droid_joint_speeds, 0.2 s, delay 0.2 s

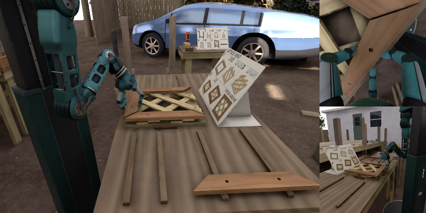R joints -103 -12 137 -37 -101 -130, 92 244 901, 0 3 -100, -79 -61 -2, 59, tips 0 -52 153, 27 16 147, -27 16 149. Torso joints 715. Base. Camera 723 -365 1321, -53 72 -45, 81 59 -1

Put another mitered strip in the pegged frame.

[0.01, -0.01, -0.03, 0.01, 0.03, 0.01, 0.58, 0.000, -0.007, 0.001, 0.008, 0.002, 0.018, -0.007, 0.006, 0.012, 0.000, 0.000, 0.000, 0.00]
